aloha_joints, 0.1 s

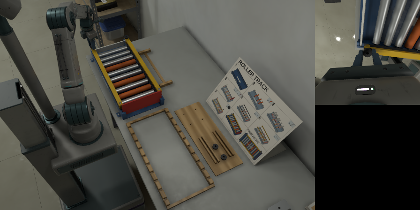R joints -78 35 -12 90 9 55 49, 250 522 909, 0 0 -100, 24 -97 0, 26. Torso joints 463. Base. Camera 86 -785 1967, 25 56 -79, 91 -41 0
[-1.369, 0.618, -0.213, 1.577, 0.151, 0.965, 0.861, 0.24, 0.463, 0.000, 0.000, 0.000]

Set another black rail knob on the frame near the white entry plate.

[-1.456, 0.633, -0.341, 1.577, 0.244, 0.975, 1.297, 0.15, 0.463, 0.000, 0.000, 0.000]
